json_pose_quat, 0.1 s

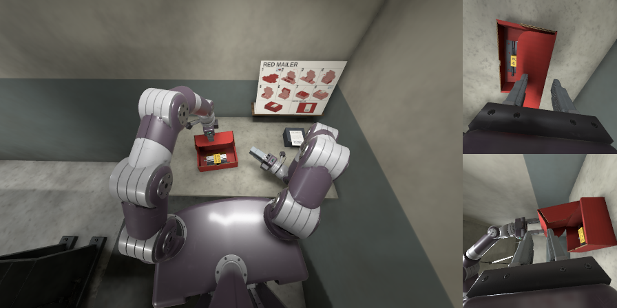R 399 -186 185, 71 69 12, 19 -2 -98, 30. L 517 17 209, 16 0 -99, 99 -1 16, 48. Base. Camera -2 -24 858, 51 -6 -86, -14 -99 -1
{"right": {"position": [0.399, -0.186, 0.185], "rotation": [0.666, -0.628, 0.214, -0.341], "gripper": 0.030}, "left": {"position": [0.517, 0.017, 0.209], "rotation": [0.058, 0.707, 0.703, 0.056], "gripper": 0.048}, "base": [0.000, 0.000, 0.000]}

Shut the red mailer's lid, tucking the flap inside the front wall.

{"right": {"position": [0.400, -0.242, 0.181], "rotation": [0.636, -0.626, 0.279, -0.355]}, "left": {"position": [0.505, 0.019, 0.193], "rotation": [0.054, 0.707, 0.703, 0.055]}, "base": [0.000, 0.000, -0.001]}
